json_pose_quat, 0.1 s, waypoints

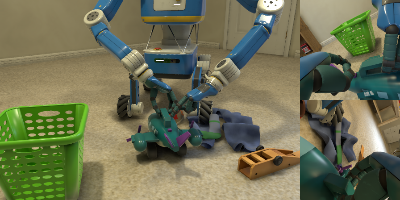R 514 51 160, 34 15 -93, -41 91 0, 27, tips 15 27 124, 21 69 125, 4 70 125. L 552 146 162, 3 -34 -94, -82 52 -22, 0, tips 33 -78 94, 29 -110 122, 5 -40 64. Camera 1428 238 527, -91 -24 -33, -25 97 -2
{"right": {"position": [0.514, 0.051, 0.160], "rotation": [0.184, -0.204, 0.961, 0.040], "gripper": 0.027, "thumb": [0.015, 0.027, 0.124], "index": [0.021, 0.069, 0.125], "middle": [0.004, 0.070, 0.125]}, "left": {"position": [0.552, 0.146, 0.162], "rotation": [0.069, 0.460, -0.870, 0.161], "gripper": 0.000, "thumb": [0.033, -0.078, 0.094], "index": [0.029, -0.110, 0.122], "middle": [0.005, -0.040, 0.064]}}

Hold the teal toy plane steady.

{"right": {"rotation": [0.186, -0.199, 0.961, 0.040], "gripper": 0.023, "thumb": [0.015, 0.029, 0.124], "index": [0.021, 0.064, 0.126], "middle": [0.004, 0.066, 0.126]}, "left": {"position": [0.552, 0.144, 0.155], "rotation": [0.072, 0.457, -0.872, 0.159], "index": [0.029, -0.110, 0.121]}}
